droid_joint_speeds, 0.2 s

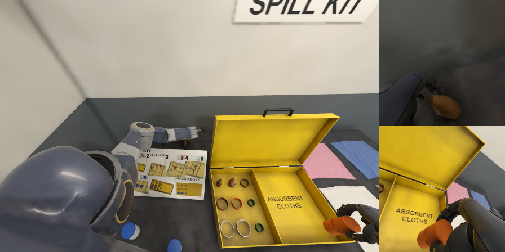R joints 89 32 -56 116 46 -94 -15, 397 -377 287, 0 0 -100, 100 9 0, 35, tips 15 20 124, 24 71 125, 6 70 125, -10 43 56, -22 42 51. L joints 30 61 -108 43 37 -56 100, 614 339 47, 0 0 -100, -58 -82 0, 53, tips 15 -13 124, 24 -81 126, 6 -81 125, -10 -40 67, -21 -39 60. Torso joints 752. Base. Head 28 45. Camera 106 38 796, 62 33 -71, 47 -88 0

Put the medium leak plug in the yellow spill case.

[0.00, 0.00, 0.00, 0.00, 0.00, 0.00, 0.00, 0.79, 0.000, 0.000, 0.000, 0.000, 0.000, 0.000, 0.000, 0.000, 0.000, 0.000, 0.000, 0.000, 0.000, 0.000, 0.000, 0.00, 0.00, 0.00, 0.00, 0.00, 0.00, 0.00, 0.68, 0.000, -0.020, 0.000, 0.000, 0.026, 0.000, 0.000, 0.026, 0.000, 0.000, 0.000, 0.000, 0.000, 0.000, 0.000, 0.000, 0.000, 0.000, 0.00, 0.00, 0.00]
